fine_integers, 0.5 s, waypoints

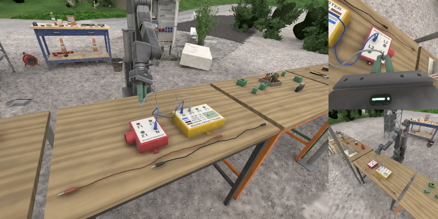R 552 -167 162, 61 -18 -77, 38 -79 49, 12. Base. Camera 1109 -349 506, -73 39 -56, 43 90 6
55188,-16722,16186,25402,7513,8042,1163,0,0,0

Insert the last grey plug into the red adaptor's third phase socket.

56849,-15004,14578,28113,4667,10599,28,-2,-15,2
